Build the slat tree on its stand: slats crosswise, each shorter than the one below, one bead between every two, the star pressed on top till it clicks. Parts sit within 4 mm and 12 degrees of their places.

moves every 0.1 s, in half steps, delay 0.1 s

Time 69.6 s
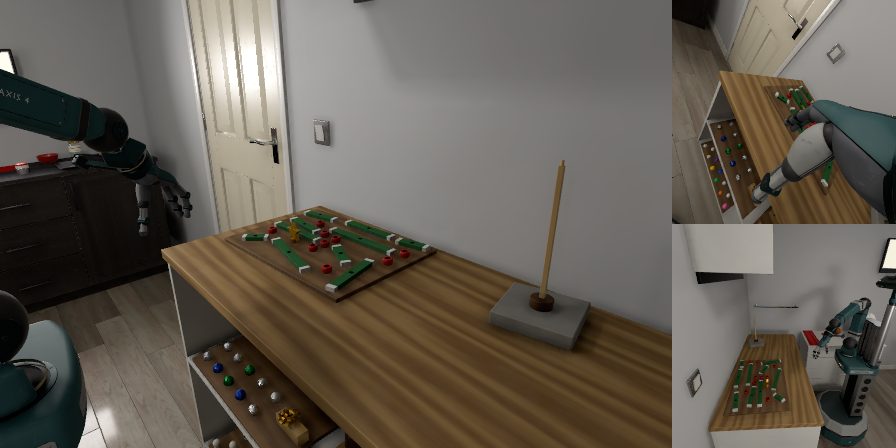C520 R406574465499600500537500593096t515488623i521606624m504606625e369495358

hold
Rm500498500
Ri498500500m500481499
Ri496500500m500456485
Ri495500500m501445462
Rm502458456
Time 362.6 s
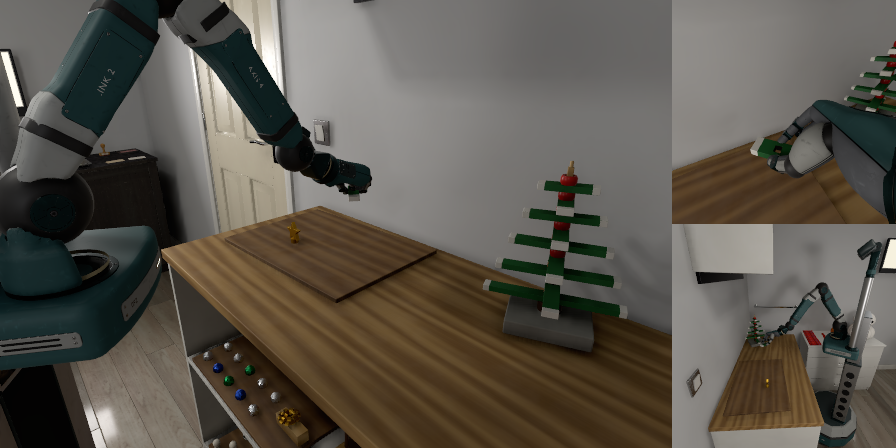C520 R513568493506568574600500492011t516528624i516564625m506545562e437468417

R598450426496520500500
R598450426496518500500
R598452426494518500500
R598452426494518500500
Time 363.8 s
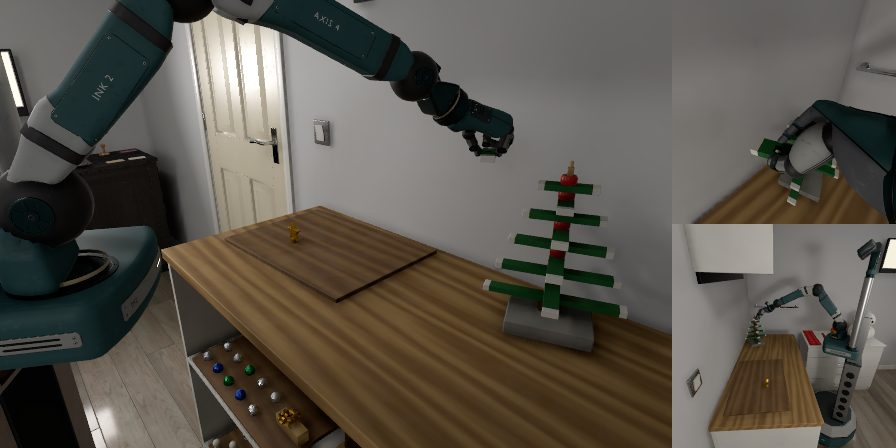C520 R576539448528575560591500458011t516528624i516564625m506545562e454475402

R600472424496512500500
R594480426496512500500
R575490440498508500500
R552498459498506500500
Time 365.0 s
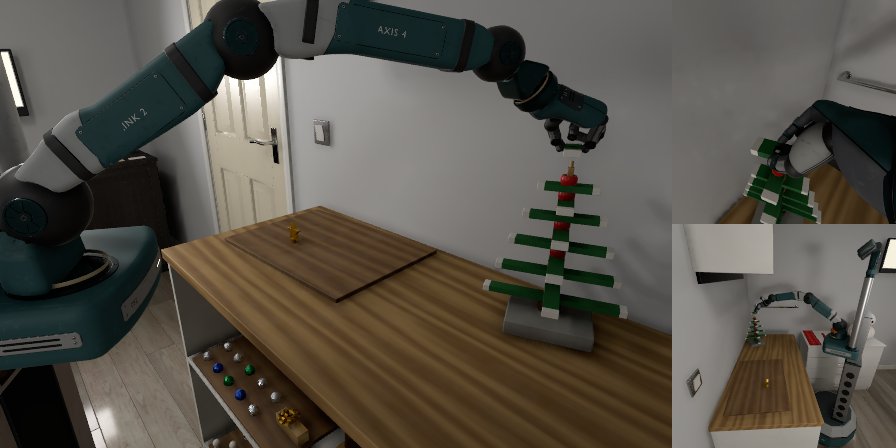C520 R599537431531577556586502449011t516528624i516564625m506545562e470491399

R502526498500500502500
R500524498
R500522500
R500520500
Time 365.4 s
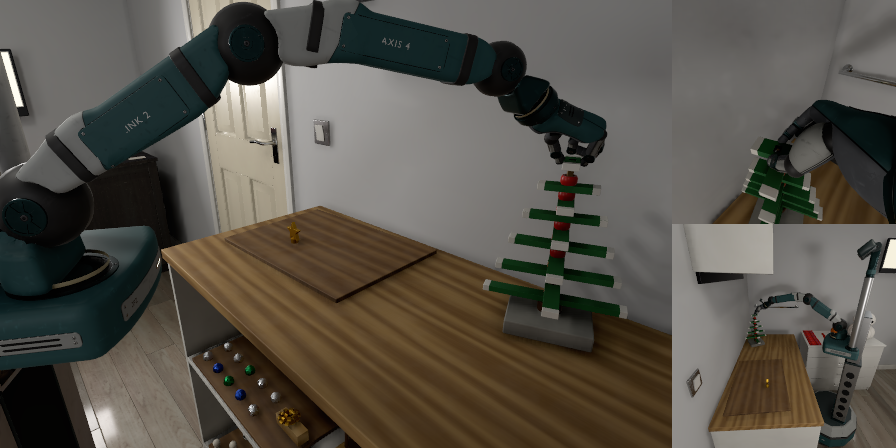C520 R600543431531577556586503449010t516529624i516564625m506545562e471493399

R500518500t501511497i501490498
Rt500504499i500497499
R500504500t500499500i500501500
Rt500496500i500503500
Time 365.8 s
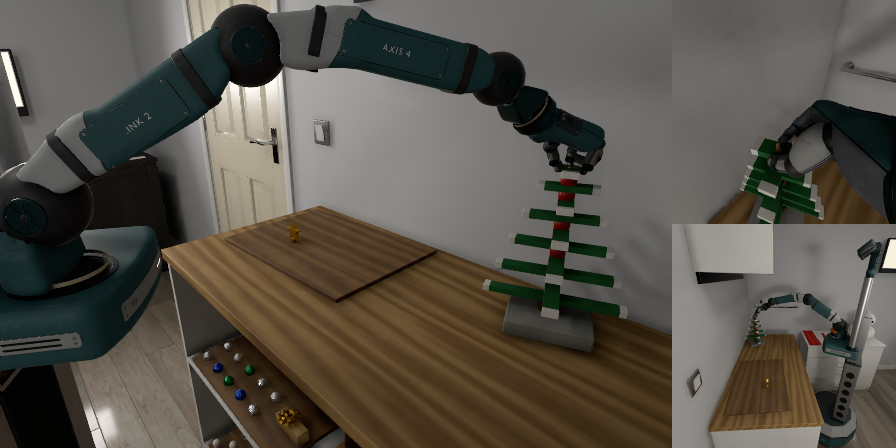C520 R600545431531577556586503449012t516528624i515566625m506545562e471493399

Rt500495500i500504500
Rt500492500i500508500m500499505
Rt500494500i500506500m500499506
Rm500501507
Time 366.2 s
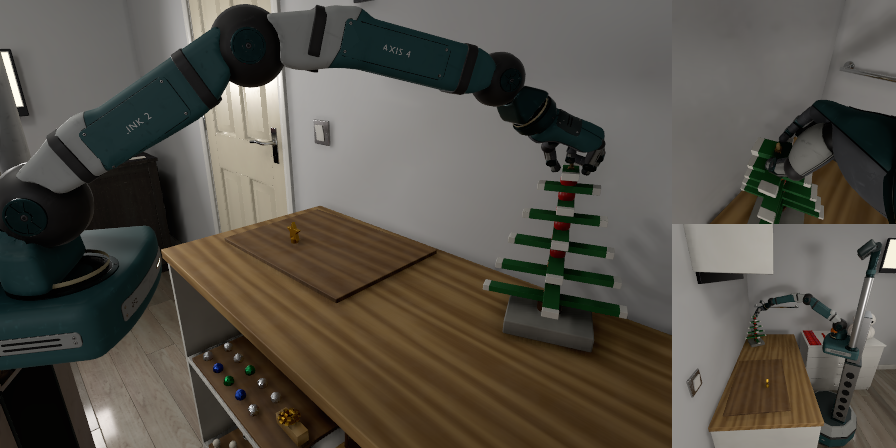C520 R600545431531577556586503449022t516521624i515573625m506544566e471493399

Rm500500506
Rm500500505
Rm500499504
Rm500500502
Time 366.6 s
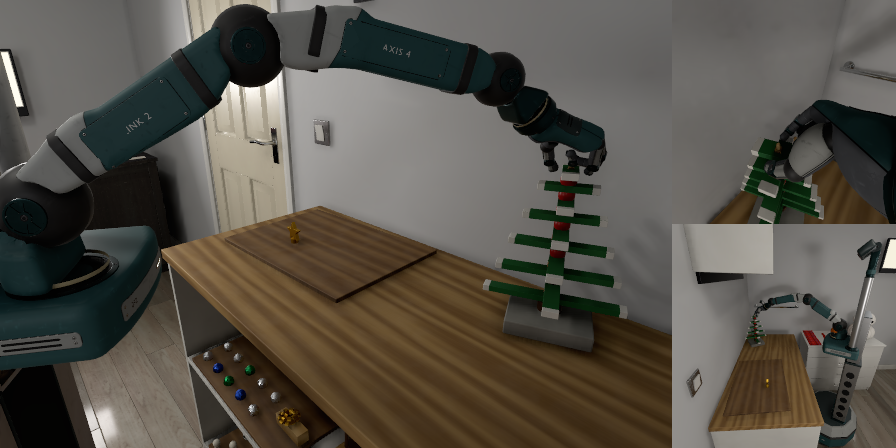C520 R600545431531577556586503449024t515519624i515574625m506544574e471493399

hold
Rm500500501
hold
R498498498
R493488488500502500500
R487476481
R473474486
